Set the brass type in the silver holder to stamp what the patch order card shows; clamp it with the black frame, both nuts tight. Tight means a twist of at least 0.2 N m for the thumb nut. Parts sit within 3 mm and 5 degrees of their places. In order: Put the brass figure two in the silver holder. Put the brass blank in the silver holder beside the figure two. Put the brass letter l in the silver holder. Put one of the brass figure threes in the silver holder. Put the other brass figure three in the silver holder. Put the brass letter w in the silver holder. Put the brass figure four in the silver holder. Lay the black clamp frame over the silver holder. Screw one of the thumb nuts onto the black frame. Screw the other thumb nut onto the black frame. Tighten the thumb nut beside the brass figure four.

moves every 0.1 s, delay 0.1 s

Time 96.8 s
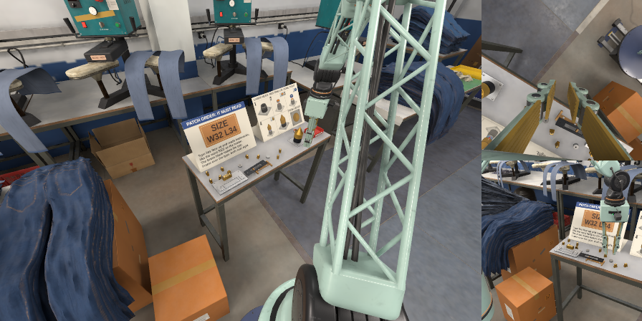C543 R578654453501600498456498410027e561482373

R455548549503484501500
R456549547503484501500
R458549544503485501500
R467547535503488501500
R478545524504492501500
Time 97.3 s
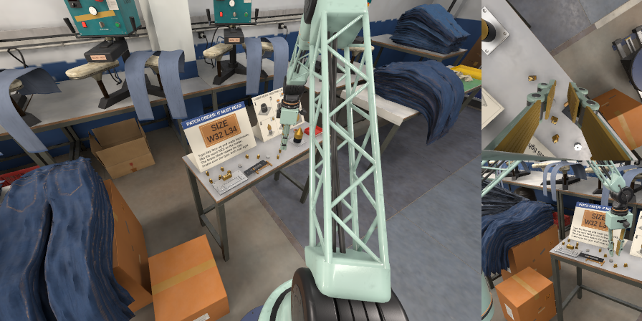C543 R555679477501600497483497402027e548506397

R489535513504496502500
R497522505
R501510501
R501503499
hold
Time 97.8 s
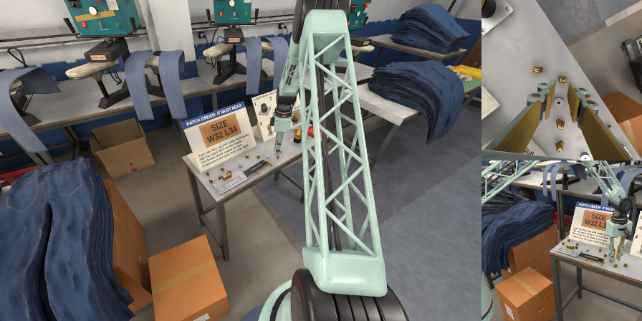C543 R551692482500600499488499401027e545519405

R501500500501500500500
hold
hold
R500505500500499500500
R500514500
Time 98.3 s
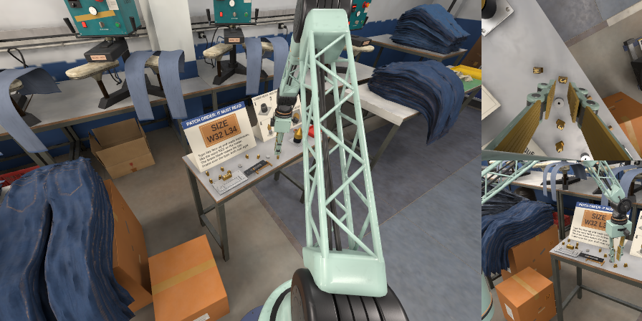C543 R551692482500600500489500401027e546518405

R500519500500499500500
R500517500
R500512499
R500509499
R500505500500499500500
